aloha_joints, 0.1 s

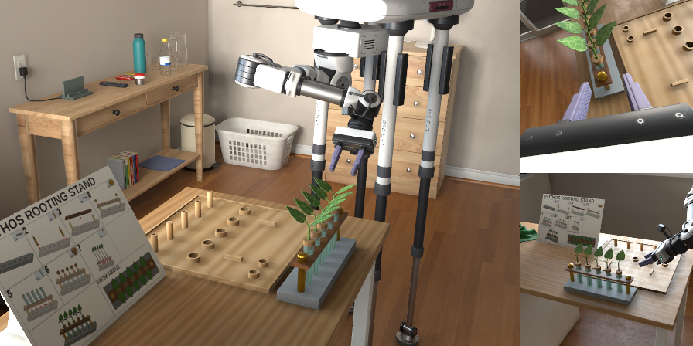R joints 6 103 -94 133 47 -94 -73, 583 369 205, 74 28 -61, 36 -93 0, 50. Torso joints 649. Base. Camera 1785 1393 775, -62 -70 -35, -75 66 2
[0.111, 1.794, -1.633, 2.313, 0.820, -1.641, -1.265, 0.46, 0.649, 0.000, 0.000, 0.000]

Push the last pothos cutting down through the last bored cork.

done
